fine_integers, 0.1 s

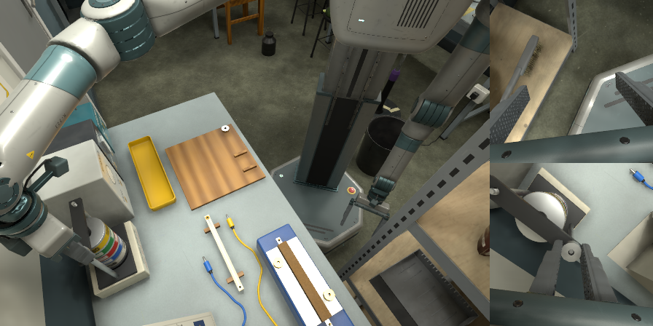R 744 -528 1110, 0 0 -100, 30 96 0, 27. L 239 188 459, 46 -12 -88, -22 -97 1, 128. Base. Camera 827 -157 1667, -55 -16 -82, -26 97 -2
74416,-52791,110952,-4707,-31035,-37,2713,23851,18835,45939,29635,-3322,7453,12800,0,0,0

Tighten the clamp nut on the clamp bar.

74426,-52869,110889,-4684,-31034,-42,4613,23855,18845,45938,29625,-3318,7455,12800,6,-6,0
